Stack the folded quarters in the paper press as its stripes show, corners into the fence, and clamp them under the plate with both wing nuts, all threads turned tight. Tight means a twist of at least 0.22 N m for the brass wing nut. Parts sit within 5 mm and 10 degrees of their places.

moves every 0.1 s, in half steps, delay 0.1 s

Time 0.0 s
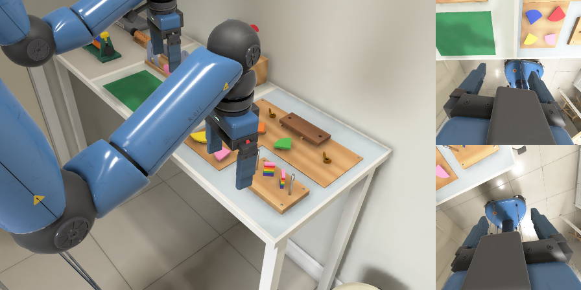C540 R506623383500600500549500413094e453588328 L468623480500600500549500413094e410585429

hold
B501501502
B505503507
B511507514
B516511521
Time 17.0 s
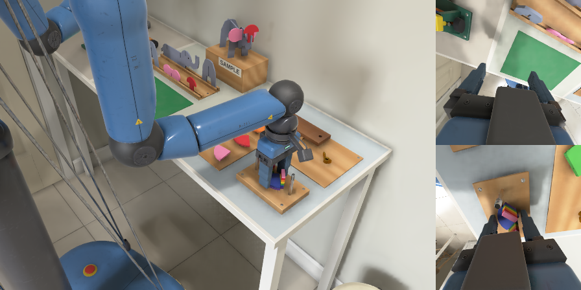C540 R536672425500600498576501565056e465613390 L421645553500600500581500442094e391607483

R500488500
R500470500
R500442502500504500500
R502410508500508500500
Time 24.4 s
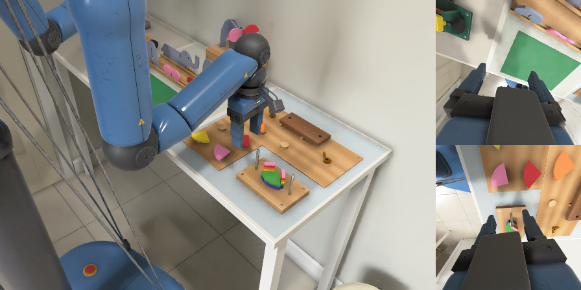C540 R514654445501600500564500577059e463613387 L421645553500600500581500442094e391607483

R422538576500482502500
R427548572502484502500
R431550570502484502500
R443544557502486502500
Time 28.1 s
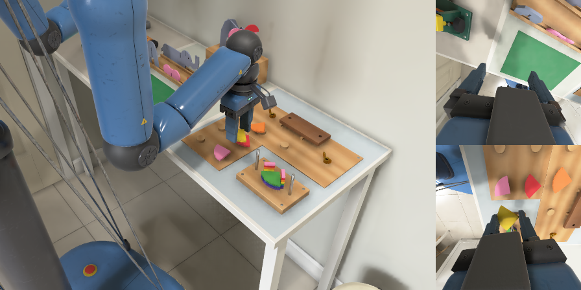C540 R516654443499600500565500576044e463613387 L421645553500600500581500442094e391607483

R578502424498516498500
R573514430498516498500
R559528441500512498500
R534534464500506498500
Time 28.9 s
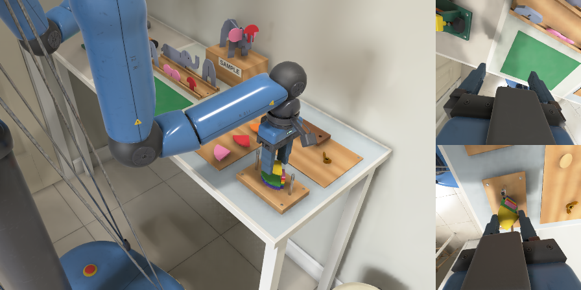C540 R535661425500600500575500566044e464613390 L421645553500600500581500442094e391607483

hold
R500510500500502500500
R498520498
R498528500
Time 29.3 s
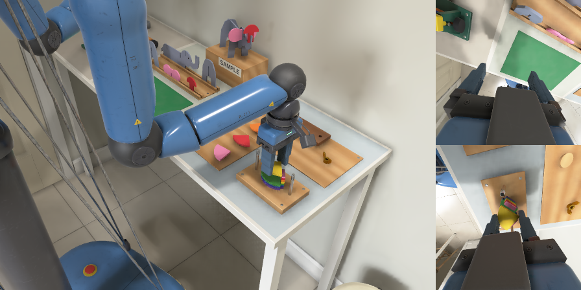C540 R535663425500600500575500566044e464613390 L421645553500600500581500442094e391607483

R500532500
R502526502
R504516502500500500512
R502508502
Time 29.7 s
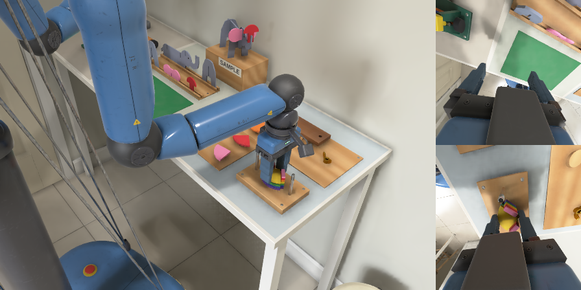C540 R536669425500600500575500566044e464613390 L421645553500600500581500442094e391607483

hold
hold
hold
hold
R500496500
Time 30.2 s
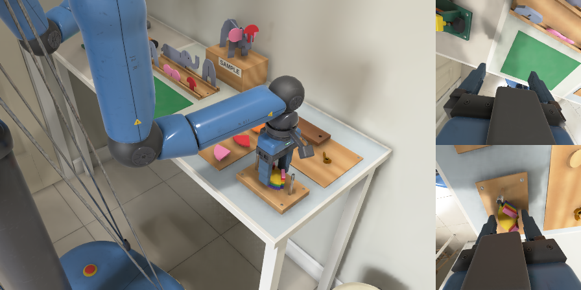C540 R536669425500600500575500566056e464613390 L421645553500600500581500442094e391607483

R500484500
R500468500
R500440506
R497422518500500500496
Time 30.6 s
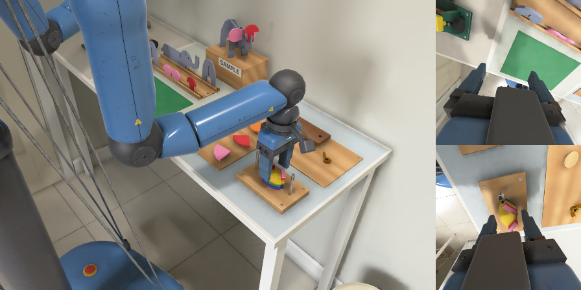C540 R536661426500600500575500566056e465613390 L421645553500600500581500442094e391607483

R493444556500502500500
R489478593500504500500
R487494609498504498500
R486502611500504498500
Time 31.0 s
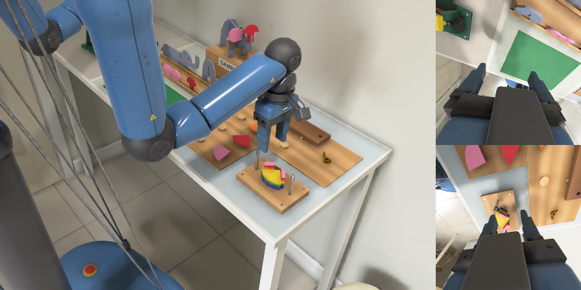C540 R534654440501600499577500564052e470613393 L421645553500600500581500442094e391607483

R487514607498504492500
R489524603495504486500
R492530590495504482500
R494536580493504478500
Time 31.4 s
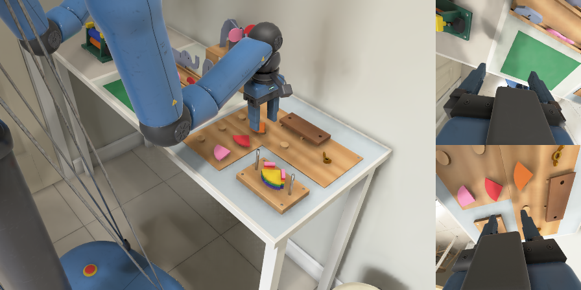C540 R531658465510599495579495562052e477611405 L421645553500600500581500442094e391607483

R496538574491502476500
R497534568493502478500
R498524550495502484500
R497514530498500490500
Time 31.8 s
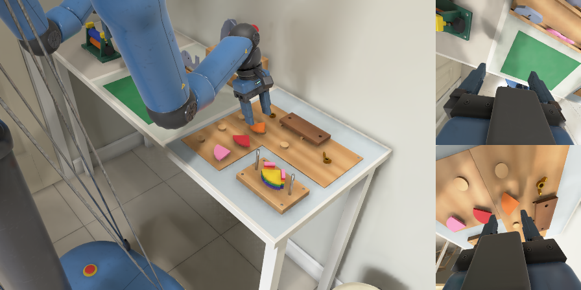C540 R530665479524596489578487561052e478609413 L421645553500600500581500442094e391607482

R499506514
hold
hold
hold
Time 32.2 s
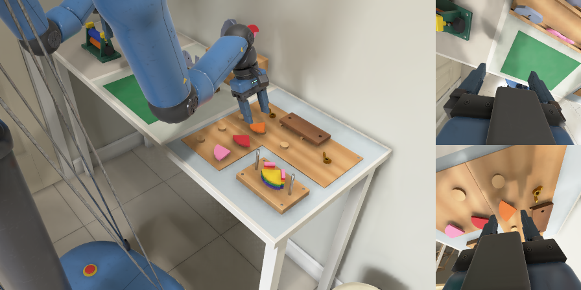C540 R530666481527596488578485561052e478608417 L421645553500600500581500442094e391607483

R504518498
R510536496
R510538494502500498500
R508530496
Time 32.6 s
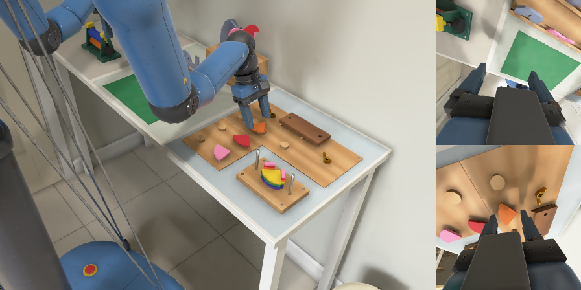C540 R531672481528595489578484561052e479608416 L421645553500600500581500442094e391607483

R504518496
hold
hold
R500498500500500500491
hold
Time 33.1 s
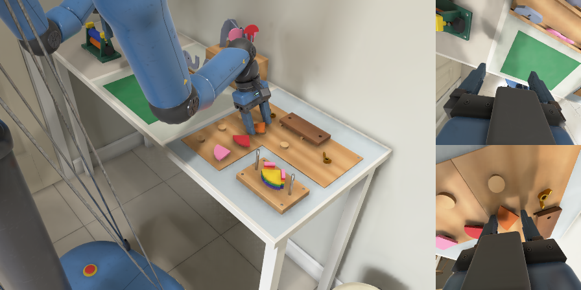C540 R532675480528595489578484561052e479608416 L421645553500600500581500442094e391607483

R500500500
hold
hold
R500500500500500500497
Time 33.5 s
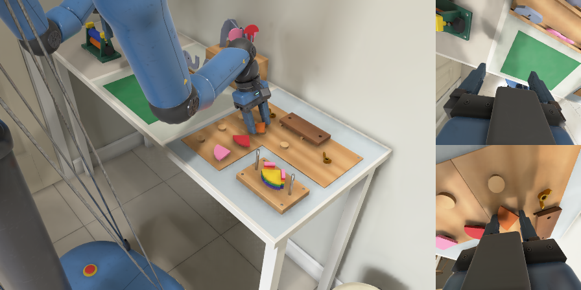C540 R532675480528595489578484561044e479608416 L421645553500600500581500442094e391607483

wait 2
R500496500
R500484500
R500470494500500502500
R499454478502500508500
R500446458505498514500
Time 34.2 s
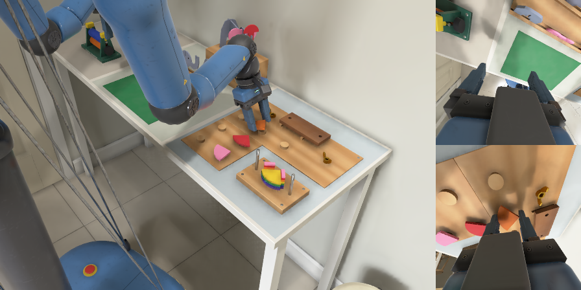C540 R532670479527596490578485561044e478609414 L421645553500600500581500442094e391607483

R501450440507498518500
R500456428507498522500
R500460424509496524500
R502462420509496522500
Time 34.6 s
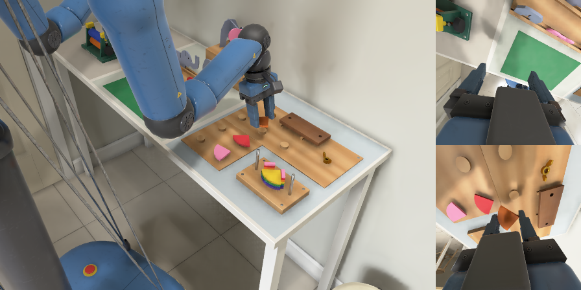C540 R532659466512599496578493562044e476612404 L421645553500600500581500442094e391607483

R504472410505498516500
R505482398503498512500
R507492392502496506500
R509500391500496502500
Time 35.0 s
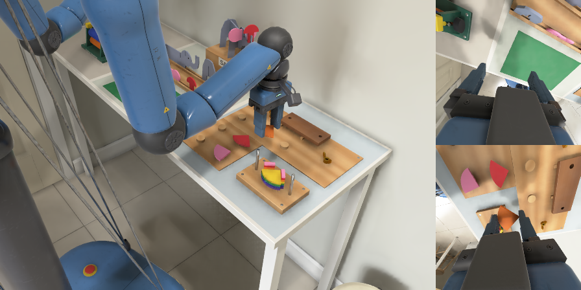C540 R533654445501600501577499563044e471613394 L421645553500600500581500442094e391607483

R507514402498496500500
R506526420
R506534454498498500500
R503532484
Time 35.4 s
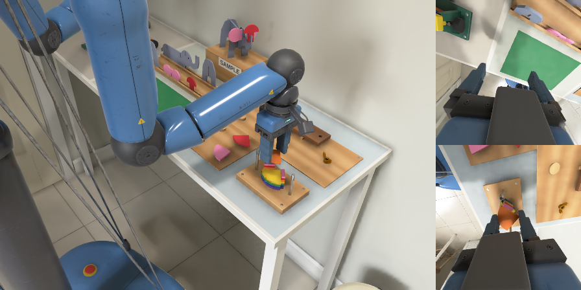C540 R535657425500600501576499565044e464613390 L421645553500600500581500442094e391607483

R502520498
hold
hold
hold
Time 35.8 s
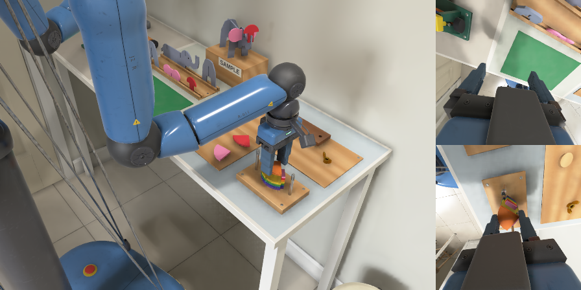C540 R535661424500600500575500566044e464613389 L421645553500600500581500442094e391607483

R500514500
R502530502
R502532502
R502522502500500500512
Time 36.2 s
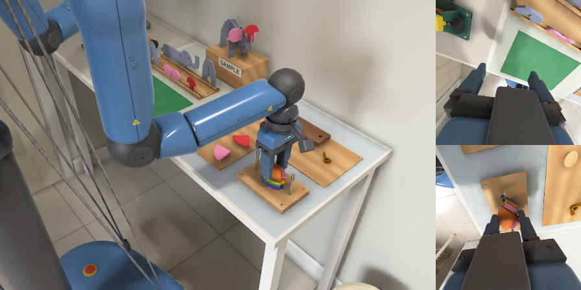C540 R535665425500600500575500566044e464613389 L421645553500600500581500442094e391607483

R502510502
hold
R500500500
hold
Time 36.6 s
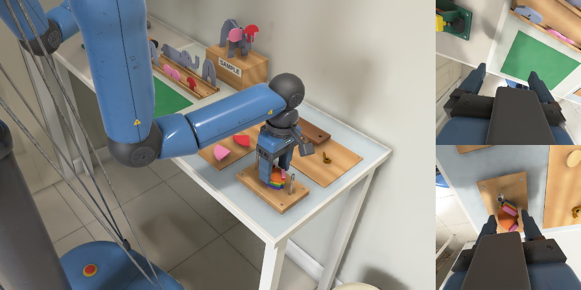C540 R536667425500600500575500566056e464613390 L421645553500600500581500442094e391607483

hold
R500498500
R500486500
R500470500
R496444506
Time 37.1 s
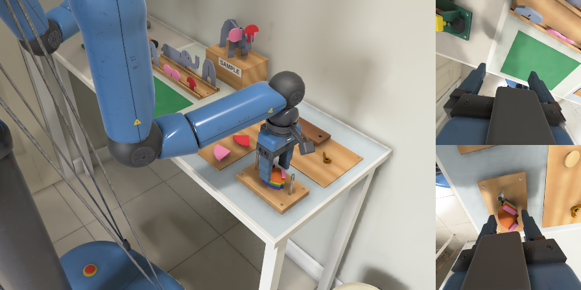C540 R536664425500600500575500566056e464613390 L421645553500600500581500442094e391607483

R491428518500500500503
R481448551500498500500
R468480584500496502500
R463496598500494502500
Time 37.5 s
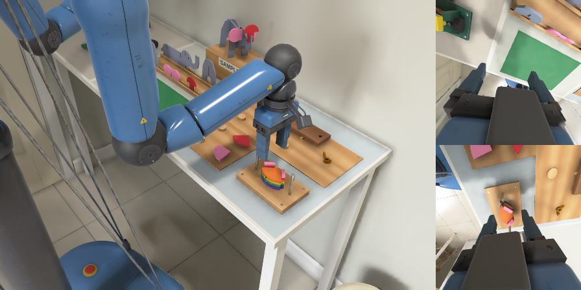C540 R532654433501600500575499566059e466613391 L421645553500600500581500442094e391607483

R463502600500494500500
R463514598500494500500
R465532592
R470552576502496502500
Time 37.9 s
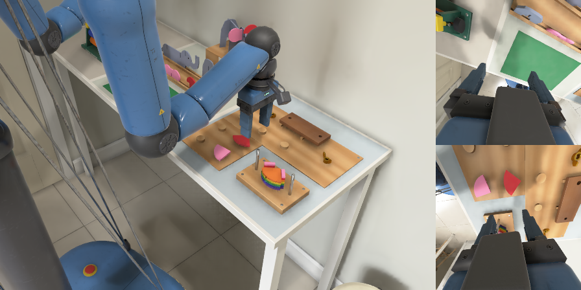C540 R524656454501600499572500570059e471613396 L421645553500600500581500442094e391607483

R479564557502494500500
R488554535
R493536516
R496518506
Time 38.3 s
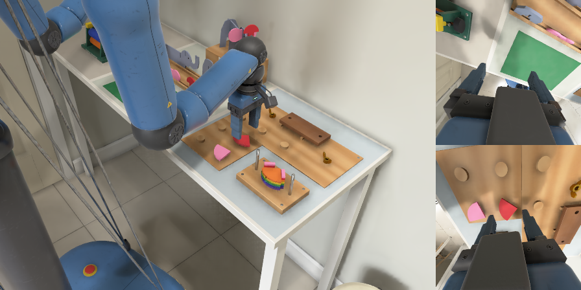C540 R520667465501600499570500572059e473612400 L421645553500600500581500442094e391607483

hold
hold
hold
R500514498500498502500
R500526498
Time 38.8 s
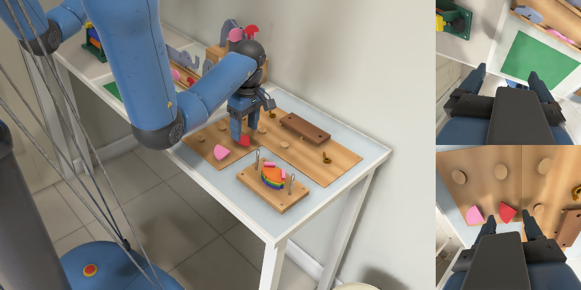C540 R520669466500600500570500572059e473612401 L421645553500600500581500442094e391607483

R500526500
R498522500500500500484
R498514500
hold
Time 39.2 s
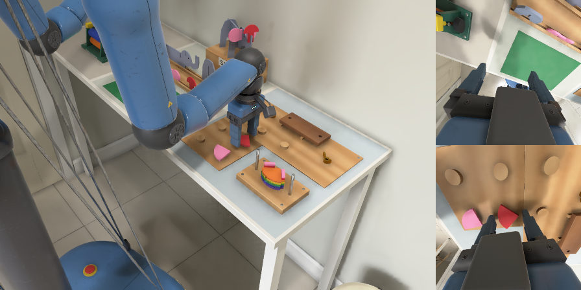C540 R519674466500600500569500572059e473612401 L421645553500600500581500442094e391607483

hold
R500496500502500500497
R500480500
R502460496500500500500
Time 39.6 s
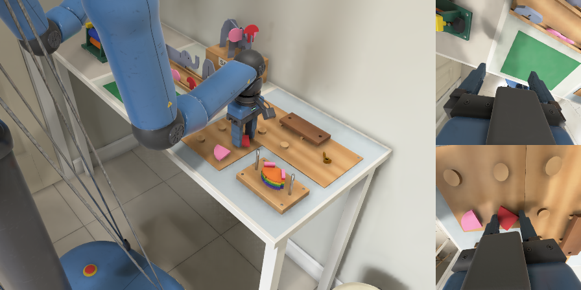C540 R519675466500600500569500572044e473612400 L421645553500600500581500442094e391607483

R509434478498502500500
R518414453500504500500
R526424427500504500500
R535446406500506500500
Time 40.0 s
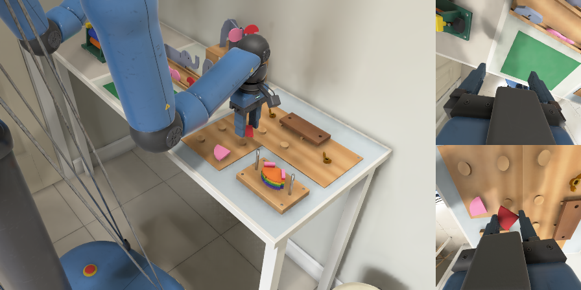C540 R522659459500600501571499571044e471613397 L421645553500600500581500442094e391607483

R541472392498506500500
R542494386498506500500
R541510390498506500500
R537522402498506500500
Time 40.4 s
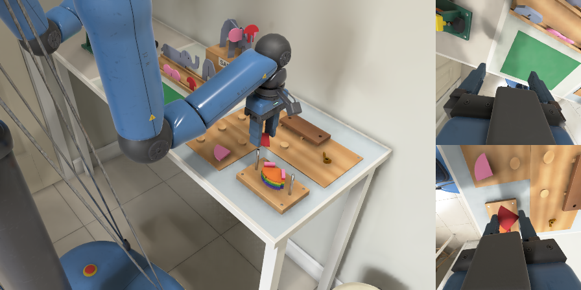C540 R530654438500600501573500568044e467613392 L421645553500600500581500442094e391607483

R523532439
R509536478
R502524496
hold
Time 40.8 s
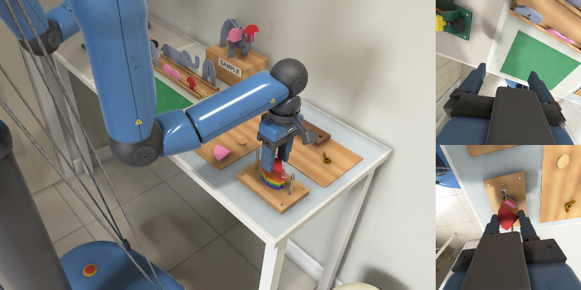C540 R535660425499600501575500566044e465613390 L421645553500600500581500442094e391607483

hold
hold
R500512498
R500524500
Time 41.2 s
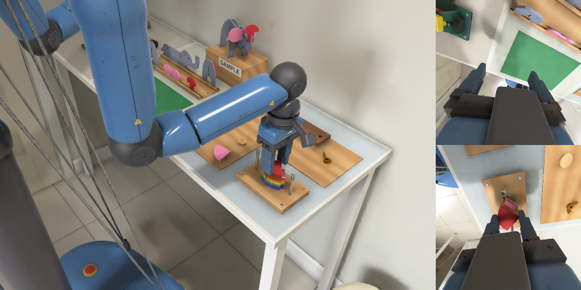C540 R535661425500600500575500566044e464613390 L421645553500600500581500442094e391607483

R502524502
R502518502500500498512
R502510502
hold
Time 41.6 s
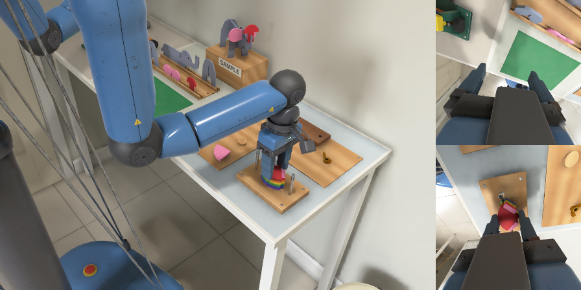C540 R536666425500600500575500566044e464613390 L421645553500600500581500442094e391607483

hold
hold
hold
R500496500
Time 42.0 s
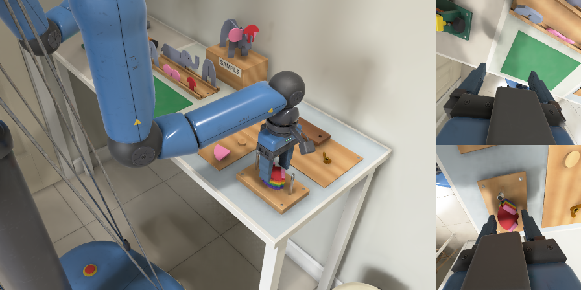C540 R536666425500600500575500566056e464613390 L421645553500600500581500442094e391607483

R500482498
R496464502500502500500
R481446517500510500500
R460440534500518500503
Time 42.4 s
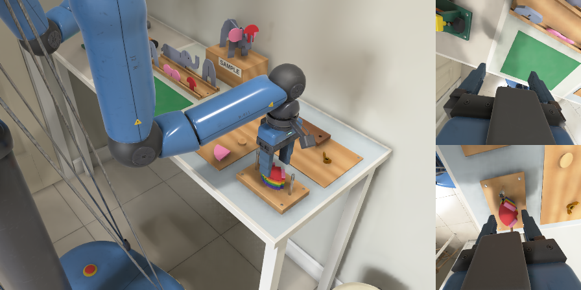C540 R534659426501600500577499563056e464613390 L422645553500600500581500442094e391607483

R435462557500528500500
R416488574500538502500
R408504579502544502500
R412516576502544502503
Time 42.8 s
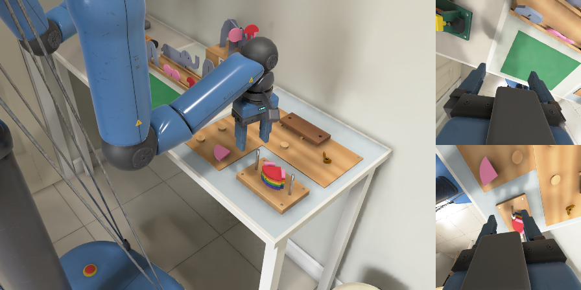C540 R520654439501600500589500545058e462613387 L421645553500600500581500442094e391607483

R429544562500544502500
R450570545500540500500
R471568525502528500500
R487548513502516502500
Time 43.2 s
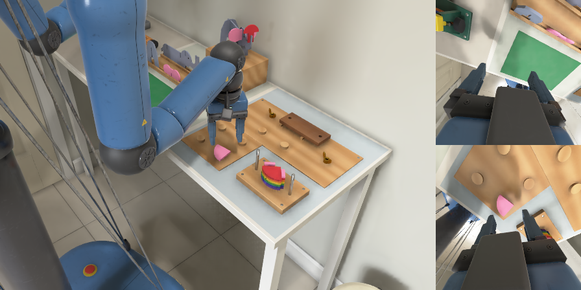C540 R505666451501600499599499514059e462613384 L421645553500600500581500442094e391607483

R494524504502508502500
hold
hold
hold
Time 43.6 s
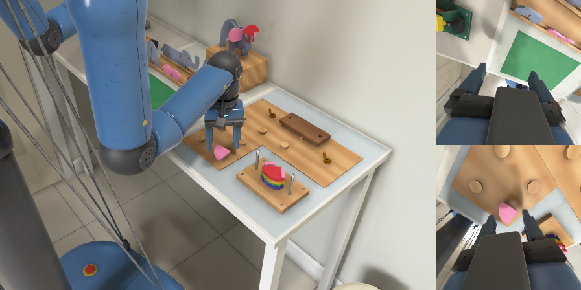C540 R505669452500600500599500510059e462613384 L421645553500600500581500442094e391607483

R500512500
R500524500500498500500
R500526502
R500522500500500500484
